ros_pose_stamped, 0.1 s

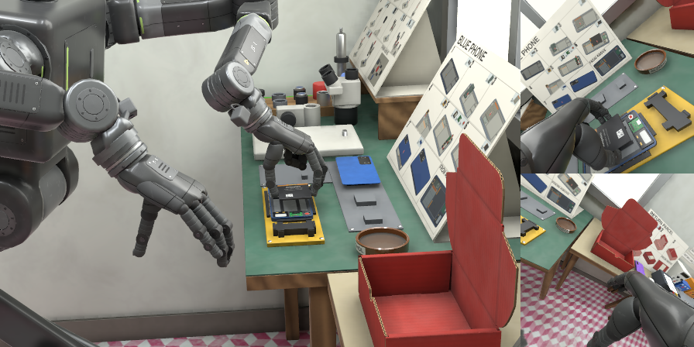R 375 -392 868, 0 0 -100, 100 0 0, 96, tips 15 -12 123, 21 106 124, 4 106 125, -13 107 122, -28 104 102. L 475 24 792, 3 0 -100, -98 -18 -3, 54, tips 15 -11 124, 24 -80 126, 7 -80 125, -10 -42 56, -22 -41 51. Base. Camera 649 -1332 1329, -16 92 -35, 99 15 -5
right_pose: {position: {x: 0.3752, y: -0.3915, z: 0.8675}, orientation: {x: 0.707, y: 0.707, z: -0.001, w: 0.001}}
right_gripper: {position: 0.0960}
right_thumb: {thumb_x: 0.0150, thumb_y: -0.0120, thumb_z: 0.1231}
right_index: {index_x: 0.0211, index_y: 0.1056, index_z: 0.1242}
right_middle: {middle_x: 0.0040, middle_y: 0.1063, middle_z: 0.1253}
right_ring: {ring_x: -0.0125, ring_y: 0.1067, ring_z: 0.1216}
right_little: {little_x: -0.0281, little_y: 0.1044, little_z: 0.1022}
left_pose: {position: {x: 0.4750, y: 0.0237, z: 0.7923}, orientation: {x: -0.769, y: 0.639, z: -0.009, w: 0.010}}
left_gripper: {position: 0.0539}
left_thumb: {thumb_x: 0.0151, thumb_y: -0.0112, thumb_z: 0.1244}
left_index: {index_x: 0.0237, index_y: -0.0803, index_z: 0.1255}
left_middle: {middle_x: 0.0066, middle_y: -0.0799, middle_z: 0.1251}
left_ring: {ring_x: -0.0105, ring_y: -0.0420, ring_z: 0.0563}
left_little: {little_x: -0.0220, little_y: -0.0415, little_z: 0.0511}
base: {forward: 0.0000, left: 0.0000, turn_left: 0.000}

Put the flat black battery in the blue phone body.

right_pose: {position: {x: 0.3754, y: -0.3913, z: 0.8677}, orientation: {x: 0.707, y: 0.707, z: -0.001, w: 0.001}}
left_pose: {position: {x: 0.4674, y: 0.0214, z: 0.7836}, orientation: {x: -0.769, y: 0.639, z: -0.007, w: 0.008}}
left_gripper: {position: 0.0393}
left_thumb: {thumb_x: 0.0159, thumb_y: -0.0203, thumb_z: 0.1236}
left_index: {index_x: 0.0229, index_y: -0.0759, index_z: 0.1251}
left_middle: {middle_x: 0.0064, middle_y: -0.0754, middle_z: 0.1242}
left_ring: {ring_x: -0.0107, ring_y: -0.0422, ring_z: 0.0561}
left_little: {little_x: -0.0212, little_y: -0.0407, little_z: 0.0518}
base: {forward: 0.0001, left: -0.0001, turn_left: 0.000}
